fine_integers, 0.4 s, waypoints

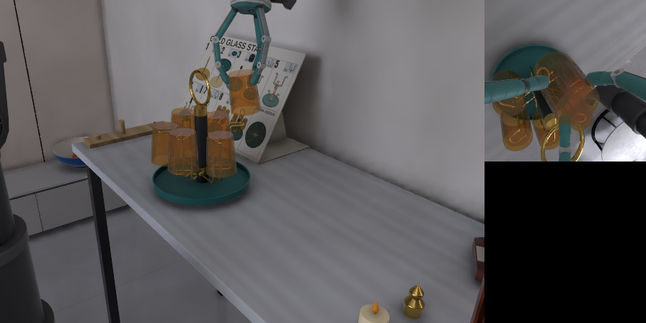R 573 -124 249, -35 -6 -93, -93 11 34, 52, tips 0 -28 198, 30 17 199, -30 17 199. Base. Camera -291 -473 482, 84 34 -41, 38 -92 1
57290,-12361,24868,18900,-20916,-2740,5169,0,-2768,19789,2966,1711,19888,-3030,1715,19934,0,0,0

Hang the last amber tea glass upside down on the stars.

57896,-10589,23317,19717,-20364,-3389,3667,0,-2568,19791,475,1299,19287,-392,1155,19237,11,-9,1
